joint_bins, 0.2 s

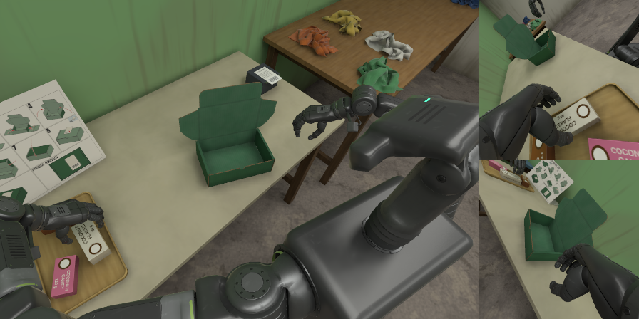R joints 69 77 -66 122 88 -50 -4, 420 -243 948, 7 8 -99, 68 72 10, 29, tips 15 25 124, 21 68 125, 4 69 125, -12 69 121, -28 72 109. L joints 68 74 -71 66 123 -82 -93, 426 496 870, 0 0 -100, -21 98 0, 68, tips 15 -5 125, 21 -88 125, 4 -88 125, -13 -89 122, -27 -91 109. Torso joints 272. Base. Camera -15 330 1644, 49 -36 -79, -48 -87 10

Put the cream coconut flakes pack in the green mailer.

128 128 128 128 128 128 128 75 128 128 128 128 128 128 128 128 128 128 128 128 128 128 128 119 124 127 123 130 135 121 180 128 128 128 128 128 128 128 128 128 128 128 128 128 128 128 128 128 128 128
